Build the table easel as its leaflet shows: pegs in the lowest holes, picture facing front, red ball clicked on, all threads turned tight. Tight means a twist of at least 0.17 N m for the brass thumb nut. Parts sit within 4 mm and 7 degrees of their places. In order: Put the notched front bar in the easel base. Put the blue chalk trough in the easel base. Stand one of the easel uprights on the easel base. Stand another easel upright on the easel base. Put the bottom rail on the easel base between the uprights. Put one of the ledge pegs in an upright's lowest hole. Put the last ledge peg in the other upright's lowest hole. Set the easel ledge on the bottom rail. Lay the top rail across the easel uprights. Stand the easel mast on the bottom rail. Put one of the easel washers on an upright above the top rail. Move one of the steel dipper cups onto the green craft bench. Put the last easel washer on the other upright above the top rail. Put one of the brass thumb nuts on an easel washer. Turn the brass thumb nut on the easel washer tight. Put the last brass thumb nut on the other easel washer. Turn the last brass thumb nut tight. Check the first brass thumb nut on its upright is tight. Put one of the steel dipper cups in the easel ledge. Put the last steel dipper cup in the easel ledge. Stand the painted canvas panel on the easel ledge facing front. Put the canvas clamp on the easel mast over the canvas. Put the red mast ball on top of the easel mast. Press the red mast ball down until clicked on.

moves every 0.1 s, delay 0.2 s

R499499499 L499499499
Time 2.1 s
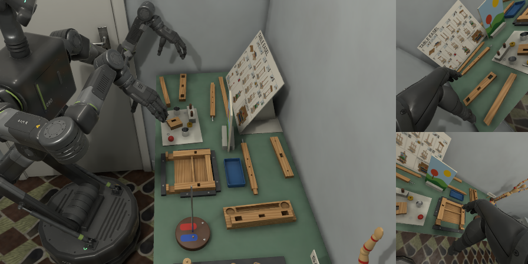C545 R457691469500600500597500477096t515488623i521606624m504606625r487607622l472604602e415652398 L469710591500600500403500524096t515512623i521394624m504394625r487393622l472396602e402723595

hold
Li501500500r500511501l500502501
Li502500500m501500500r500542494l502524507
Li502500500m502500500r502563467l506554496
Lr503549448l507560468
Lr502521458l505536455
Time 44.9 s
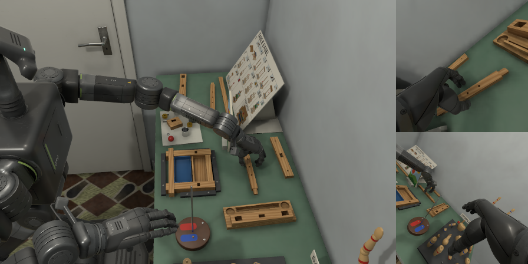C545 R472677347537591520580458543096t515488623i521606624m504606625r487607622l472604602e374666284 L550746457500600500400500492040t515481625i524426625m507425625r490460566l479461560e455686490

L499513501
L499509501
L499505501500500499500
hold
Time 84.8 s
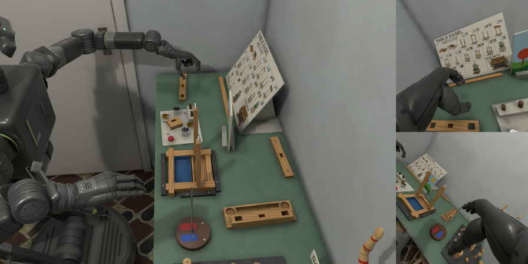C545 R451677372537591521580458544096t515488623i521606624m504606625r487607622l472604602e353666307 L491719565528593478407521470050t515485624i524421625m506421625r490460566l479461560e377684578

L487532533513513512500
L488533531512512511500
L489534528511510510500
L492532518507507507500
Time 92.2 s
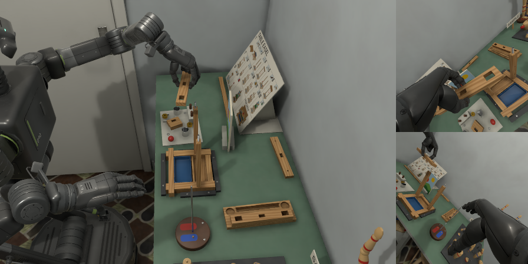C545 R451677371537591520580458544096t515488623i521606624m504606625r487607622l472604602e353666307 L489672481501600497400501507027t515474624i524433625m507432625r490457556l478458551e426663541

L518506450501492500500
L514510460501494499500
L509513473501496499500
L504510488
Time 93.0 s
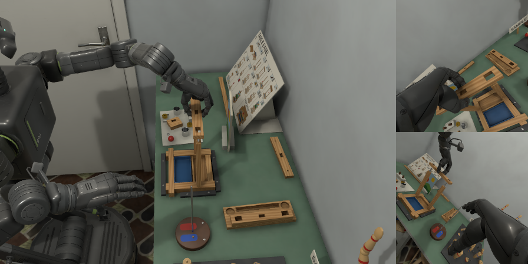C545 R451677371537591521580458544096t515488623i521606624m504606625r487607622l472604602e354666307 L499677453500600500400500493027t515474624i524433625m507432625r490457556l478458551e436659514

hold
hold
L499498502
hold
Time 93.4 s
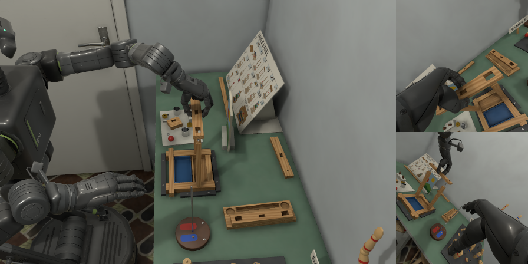C545 R451677371537591521580458544096t515488623i521606624m504606625r487607622l472604602e353666307 L499677452501600500400501493027t515474624i524433625m507432625r490457556l478458551e436659514

L498498502500499500500
hold
L499499501
hold
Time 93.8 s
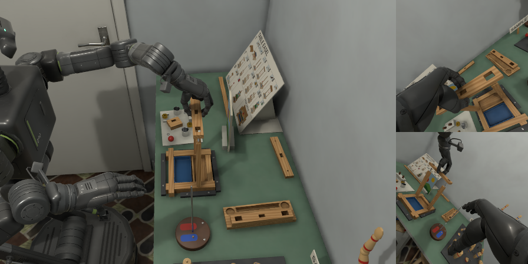C545 R451677371537591521580458544096t515488623i521606624m504606625r487607622l472604602e353666307 L499677453501600500400501493027t515474624i524433625m507432625r490457556l478458551e436659514

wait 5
L500505502
L500511503
L500515503
L500514503499501500500
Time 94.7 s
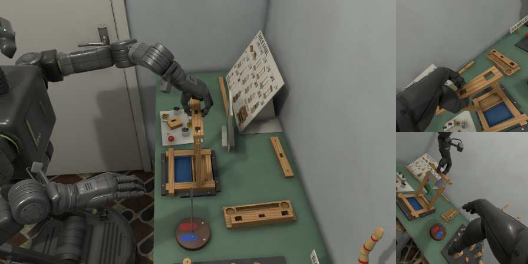C545 R451677371537591521580458544096t515488623i521606624m504606625r487607622l472604602e353666307 L499677453501600500400501493027t515474624i524433625m507432625r490457556l478458551e436660514

L500512502
L499510502
L499507501
L499504501
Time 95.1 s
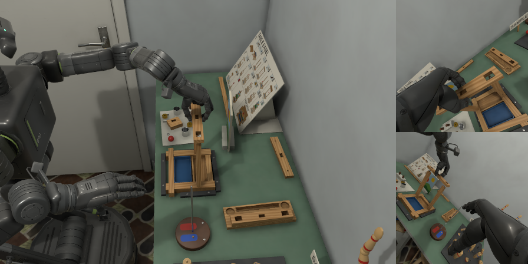C545 R451677371537591521580458544096t515488623i521606624m504606625r487607622l472604602e353666307 L499683453501600499400500493027t515474624i524433625m507432625r490457556l478458551e436664516

hold
hold
hold
hold
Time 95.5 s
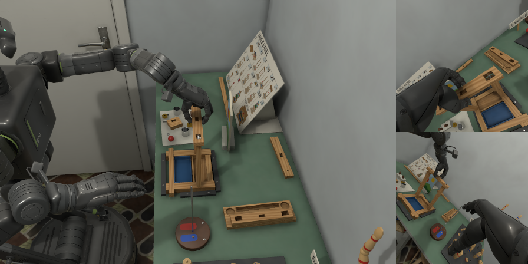C545 R451677371537591521580458544096t515488623i521606624m504606625r487607622l472604602e353666307 L499686454500600499400500493027t515474624i524433625m507432625r490457556l478458551e436665516

hold
L500500501
L500502501501499500500t503479494m499510497e500498498
L499503501e500498499
L499503501e500499500
L499504501
L499504501
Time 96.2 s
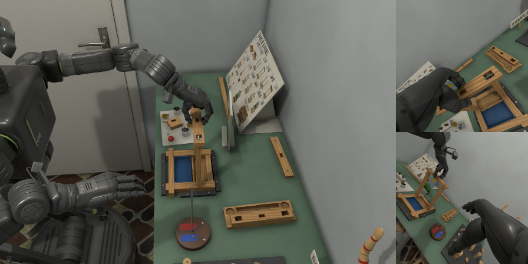C545 R451677371537591521580458544096t515488623i521606624m504606625r487607622l472604602e353666307 L499687453500600500400500493027t515474624i524433625m506433625r490457556l478458551e436665516

hold
hold
hold
hold
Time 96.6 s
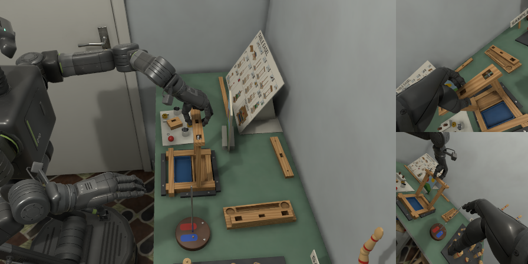C545 R451677371537591521580458544096t515488623i521606624m504606625r487607622l472604602e353666307 L499688454500600500400500492027t515474624i524433625m506433625r490457556l478458551e436665516

hold
L500500501
hold
hold
L499500501
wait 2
L499497501
L499495501
L500492501501500500500
L499492500503501500500
L499493499506501499500
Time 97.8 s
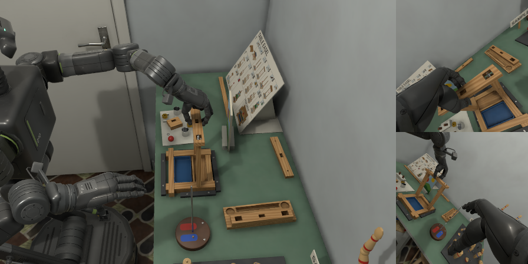C545 R451677371537591521580458544096t515488623i521606624m504606625r487607622l472604602e353666307 L499688454500600500400500493027t516474624i524433625m506433625r490457556l478458551e436665516

L498495499508501499500t501480494m499510496
L499498500
L499500501
L499502502
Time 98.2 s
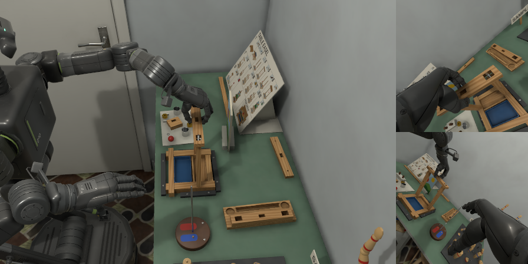C545 R451677371537591521580458544096t515488623i521606624m504606625r487607622l472604602e353666307 L499685453501600508400501494027t515474624i524433625m506433625r490457556l478458551e436663514

hold
hold
hold
hold
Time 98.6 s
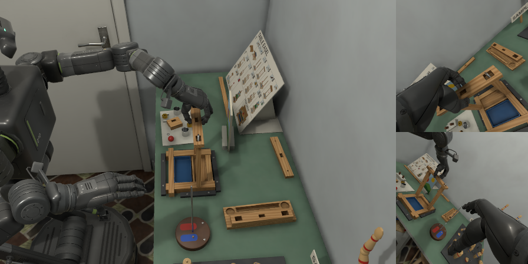C545 R451677371537591521580458544096t515488623i521606624m504606625r487607622l472604602e353666307 L499686453501600509400502494027t515474624i524433625m506433625r490457556l478458551e436663513

hold
hold
L500498501
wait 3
L499498502496501500500
L499498503492501501500
L500501503492501501500
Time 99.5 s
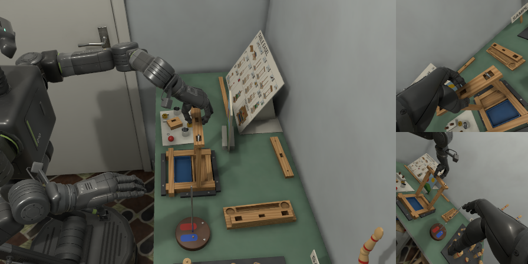C545 R451677371537591521580458544096t515488623i521606624m504606625r487607622l472604602e353666307 L499686453501600509400502494027t515474624i524433625m506433625r490457556l478458551e436662513

L500503502
L499505501
L499504500
hold
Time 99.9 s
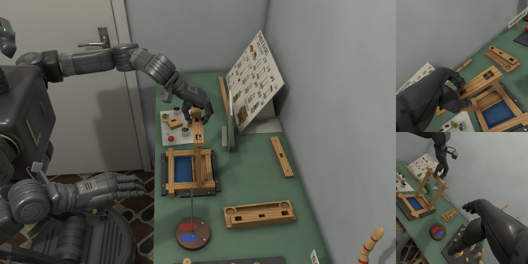C545 R451677372537591521580458544096t515488623i521606624m504606625r487607622l472604602e353666307 L499687454500600500400500495027t515474624i524433625m506433625r490457556l478458551e436665516

hold
hold
L499501502t500480494
L499504501
L499508501501500500500
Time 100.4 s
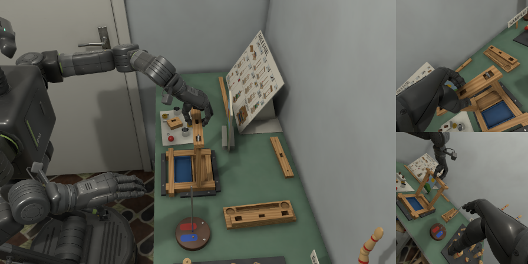C545 R451677371537591521580458544096t515488623i521606624m504606625r487607622l472604602e353666307 L499688453500600500400500495027t515474624i524433625m506433625r490457556l478458551e436666516

L499510501
L499514501
L500517501
L500522501
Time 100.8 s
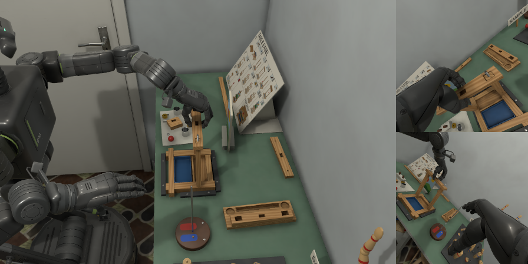C545 R451677371537591521580458544096t515488623i521606624m504606625r487607622l472604602e353666307 L499691453500600501400500495027t514474624i524433625m506433625r490457556l478458551e436667517

L499524501e498511504
L499526501
L499525501
L499526502
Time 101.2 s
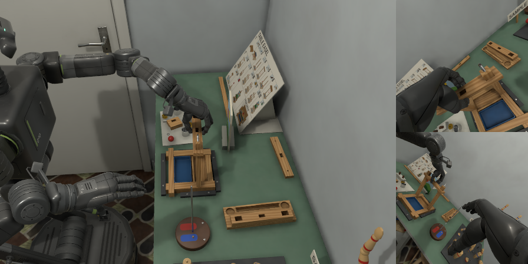C545 R451677371537591521580458544096t515488623i521606624m504606625r487607622l472604602e353666307 L499699453500600501400500495027t514474624i524433625m506433625r490457556l478458551e435672518

L499526502
L500526501
L499526501
L499525501
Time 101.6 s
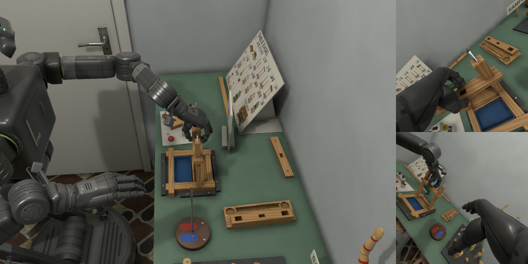C545 R451677371537591521580458544096t515488623i521606624m504606625r487607622l472604602e353666307 L499710454500600501400500495027t514474624i524433625m506433625r490457556l478458551e434677519

L499526501
L499526501e498511501
L499525501500500499500
L499525501
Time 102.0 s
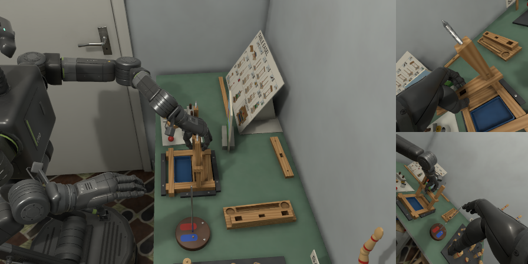C545 R451677371537591521580458544096t515488623i521606624m504606625r487607622l472604602e353666307 L499720454500600501400500495027t514474624i524433625m506433625r490457556l478458551e433683519

L500526501
L500526501
L499526501
L499525501
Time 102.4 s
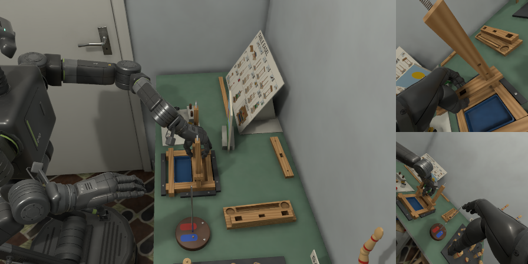C545 R451677371537591521580458544096t515488623i521606624m504606625r487607622l472604602e353666307 L499731454501600501400501495027t514474624i524433625m506433625r490457556l478458551e432688519

L499524501
L500519501
L500514501
hold
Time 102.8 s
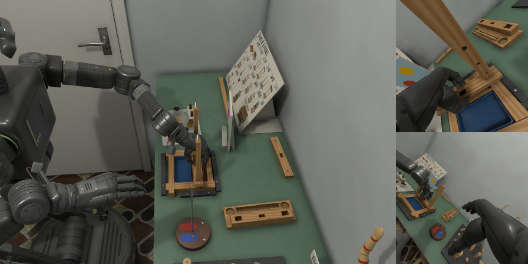C545 R451677371537591521580458544096t515488623i521606624m504606625r487607622l472604602e353666307 L499741454501600501400501495027t514474624i524433625m506433625r490457556l478458551e431693519

L499502502
hold
hold
Lt501490498i500505499m500505499
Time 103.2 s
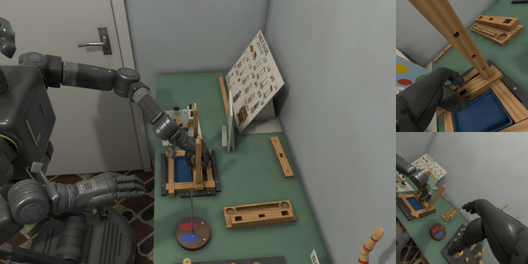C545 R451677371537591521580458544096t515488623i521606624m504606625r487607622l472604602e353666307 L499745454501600501400501495027t515475624i524433625m506433625r490457556l478458551e430695518

Lt499500500i500501500m500501500
Lt500501500i500499500m500499500
L499501501t500501500i500498500m500498500
Lt500501500i500498500m500498500e501497500
Lt500502500i500497500m500497500
Lt500507500i500494500m500494500r500502504l501502502
Lt500506500m500494500r500501503l500501502
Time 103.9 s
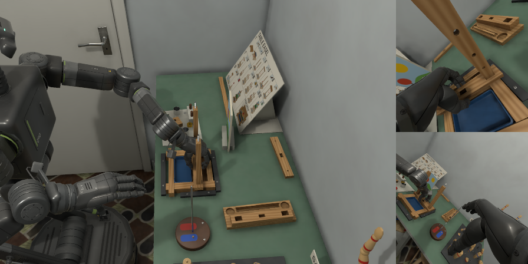C545 R451677371537591521580458544096t515488623i521606624m504606625r487607622l472604602e353666307 L499745454501600502400501495032t515477624i524430625m506430625r490457556l478458551e430695518

Lr500502506l500502505
Lt500501500i500498500r500501505l500500504
Lr500500504l500501502
Lr500500502l500500502
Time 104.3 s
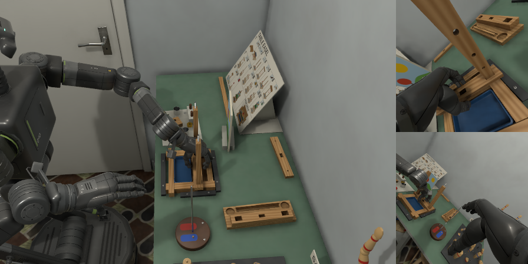C545 R451677371537591521580458544096t515488623i521606624m504606625r487607622l472604602e353666307 L499745454501600502400501495044t515483624i524425625m506424625r490459561l478460555e430694519

L500491500r500500502
L500478500l501500502
L493469499499501501500t500498500i499501500m501501500r500501502l501501502
L482469498499502501500t501491499i499504500m500504499r500501500l501500500
